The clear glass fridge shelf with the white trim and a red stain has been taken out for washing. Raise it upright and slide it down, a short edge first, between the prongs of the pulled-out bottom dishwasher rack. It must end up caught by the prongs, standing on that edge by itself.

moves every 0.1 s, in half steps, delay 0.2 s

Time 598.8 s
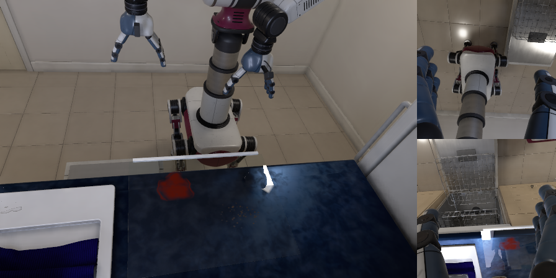C547 R463623444500600500599500517126t500425645i523574647m500574647r477574647e504507479 L552633431500600500401500483126t500576645i523426647m500426647r477426647e613539468

hold
R500506500 L500506500e506514497
R500520500e500520500 L500520500e517540491
R500536500e499536497 L500536500e523566488
R500550500e499544495 L501550498e521576487
R500554500e498548492 L500556500e517574487
R500550500e500546493 L500552500e514568487
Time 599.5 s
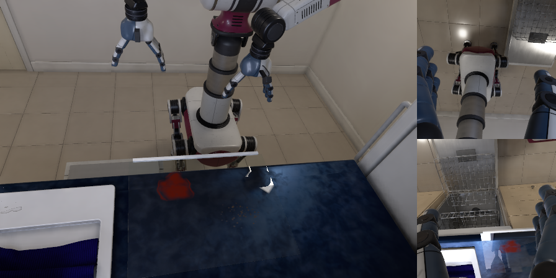C547 R463627444500600500599500517126t500425645i523574647m500574647r477574647e504510479 L552637431500600500401500483126t500576645i523426647m500426647r477426647e616546466

R500538500e503540499 L500538500e512558491
R500520500e505528507 L500520500e512542495
Le508520498
hold
hold
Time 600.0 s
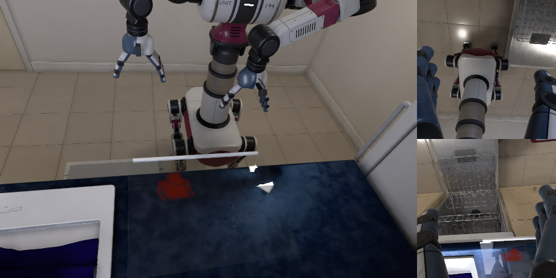C547 R463638444500600500599500517126t500425645i523574647m500574647r477574647e504521478 L552649431500600500401500483126t500576645i523426647m500426647r477426647e620563463

L500502500
hold
R501502498t500505500i500495500m500495500r500495500
R499506497498502496500t500512500i500488500m500488500r500488500 L503500502
R498514492498504492500i500489500m500489500r500489500 L508500502
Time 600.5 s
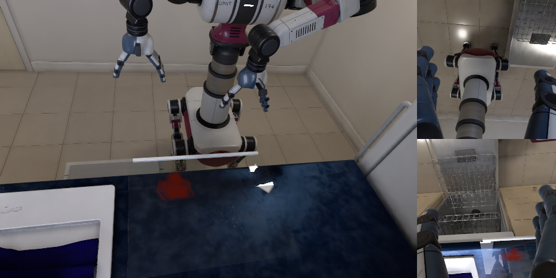C547 R463638444500600500599500517126t500425645i523574647m500574647r477574647e504521478 L552648431500600500401500483126t500576645i523426647m500426647r477426647e620563463

R495526485496510484500t500509499i500490499m500490499r500490499 L515500502
R493536480494514478500t500507499i500490499m500490499r500490499 L524500502
R492544474493516473500t500506500i500489500m500489500r500489500 L530500503
R491546472490518469500t500506500i500488500m500488500r500488500 L535500506
R489544471490518469500t500507500i500487500m500487500r500487500 L542500508
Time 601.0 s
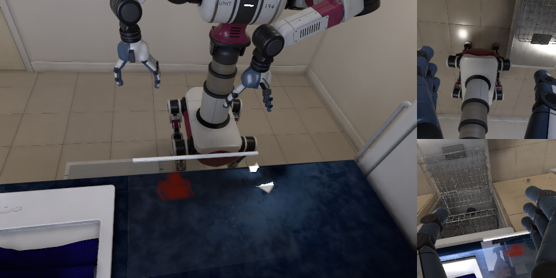C547 R462643441510599497599490511101t500438645i523557647m500557647r477557647e493522474 L556648432500600500401500483126t500576645i523426647m500426647r477426647e623563464

R487542470492520470500t500508500i500488500m500488500r500488500e380534489 L548500509
R490540469492520470500t500509500i500488500m500488500r500488500e385540492 L555500508
R490538469493520468500t500510500i500488500m500488500r500488500 L558502508
R488534468493518468500t500510500i500488500m500488500r500488500 L561500510
R487534470493518468500t500511500i500490500m500490500r500490500 L565500512
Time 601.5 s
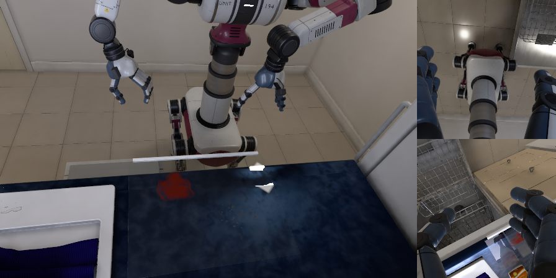C547 R461654433536592486593463496074t500448645i523539647m500539647r477539647e463530469 L567648434500600500401500483126t500576645i523426647m500426647r477426647e633561467

R488532468491518467500t500510500i500495500m500495500r500495500 L566500510
R488532468491518467500t500511500i500496500m500496500r500496500 L567500511
R488530468493518468500t500512499i500498500m500498500r500498500 L567500511
R489528466493518468500t500505500i500499500m500499500r500499500e430570510 L569500512
R489528466491518467500t500509498i500495499m500495499r500495499 L569500512
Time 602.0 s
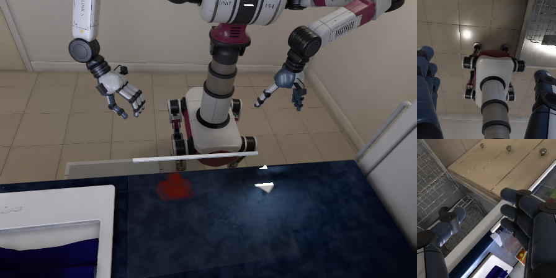C547 R458663423560575472575435485045t500463645i523526647m500526647r477526647e441545467 L585648437500600500401500483126t500576645i523426647m500426647r477426647e647561475

R489528466489516466500t500504500i500499500m500499500r500499500 L567500511
R490526465489516466500t500505499i500498500m500498500r500498500 L566500510
R491524463489516466500t500514497i500494499m500494499r500494499 L564502509
R494524462488514468500t500502500i500502500m500502500r500502500 L561502510
R494524462487514467500 L559500510
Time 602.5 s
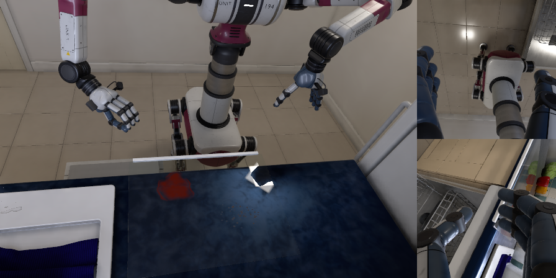C547 R456670413574552458549415481033t500472644i523523646m500523646r477523646e425565469 L603648440500600500401500483126t500576645i523426647m500426647r477426647e661562485

R496522459485512466500 L554500510
R498522455484512468500t500497501 L551500508
R504522452483512469500 L544500507
R511524449483510469500 L538500506
R521522447483508474500 L532500504
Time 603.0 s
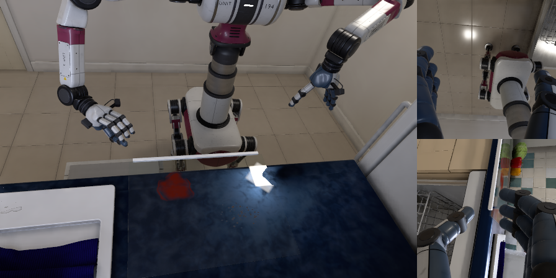C547 R455675402580523445520403488033t500474645i523525646m500525646r477525646e419588469 L617648442500600500401500483126t500576645i523426647m500426647r477426647e671564494

R528522451484506479500 L526500503
R527516460490506485500 L519500504
R524512474495504493500 L511500501
R514506487498502496500 L504500500
hold
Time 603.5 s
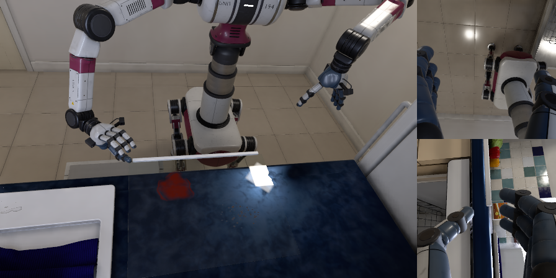C547 R459679390579501439501400499034t500474645i523525646m500525646r477525646e427608462 L624648444500600500401500483126t500576645i523426647m500426647r477426647e675565500

hold
hold
hold
R519496488t500505500i500496500m500496500r500496500 L500500500
R534492476
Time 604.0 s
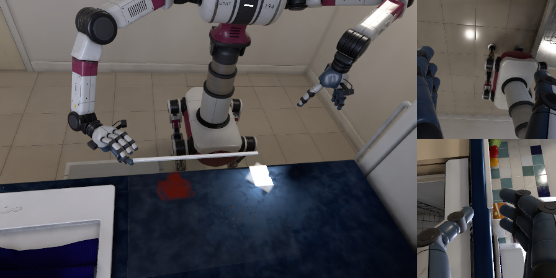C547 R461680389579500439500400500034t500474645i523525646m500525646r477525646e428610461 L625648444500600500401500483126t500576645i523426647m500426647r477426647e675566500

R543494469t500505500i500496500m500496500r500496500e514498487
R540498470t500505500i500496500m500496500r500496500
R534500476t500505500i500496500m500496500r500496500
R529500482t500505500i500496500m500496500r500496500
R520500486t500505500i500496500m500496500r500496500
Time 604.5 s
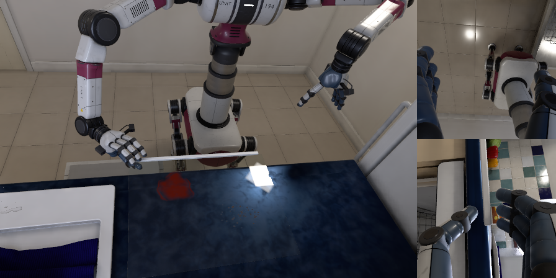C547 R468679384579500439500400500024t500479645i523521646m500521646r477521646e431610458 L625648444500600500401500483126t500576645i523426647m500426647r477426647e675565500

R513500489t500505500i500496500m500496500r500496500
R508500493t500505500i500496500m500496500r500496500
R506500497t500505500i500496500m500496500r500496500
R504500498t500505500i500496500m500496500r500496500
Rt500505500i500496500m500496500r500496500
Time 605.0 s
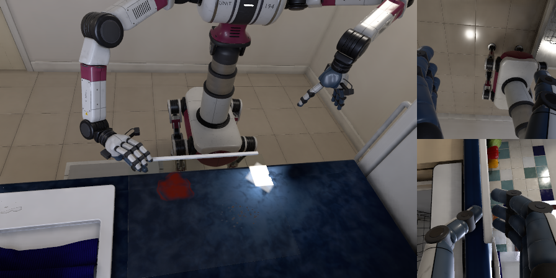C547 R473679380579500439500400500011t500486645i523515646m500515646r477515646e434610456 L625648444500600500401500483126t500576645i523426647m500426647r477426647e675565500

Rt500505500i500496500m500496500r500496500
R500500500t500504500i500495500m500495500r500495500
Rt500502499i500499500m500499500r500499500
Rt500508496i500496498m500496498r500496498
Rt500514492i500494496m500494496r500494496
Rt500514492i500493496m500493496r500493496
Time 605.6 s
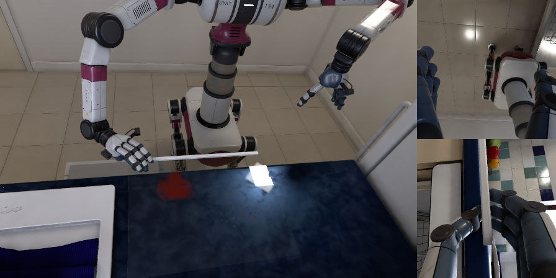C547 R474678380579500439500400500001t500491645i523510647m500510647r477510647e434610455 L625648444500600500401500483126t500576645i523426647m500426647r477426647e675565500

Rt500514493i500492497m500492497r500492497
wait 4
R508498507
R518494513
R534492524500502500500
R552490534498504499500
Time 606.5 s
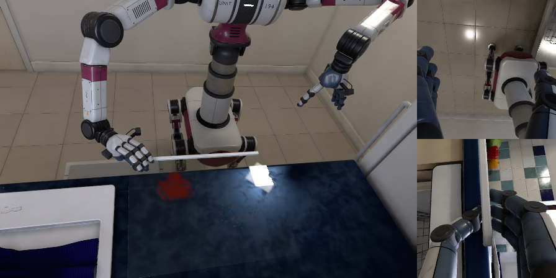C547 R474679380579500439500400500000t500493644i523509646m500509646r477510646e434610455 L625648444500600500401500483126t500576645i523426647m500426647r477426647e675565500

R571488545497506498500
R583488552498506496500e484486512
R589486558498506496500
R591490562498504496500i500495498m500495498r500495499
R591494562497504498500
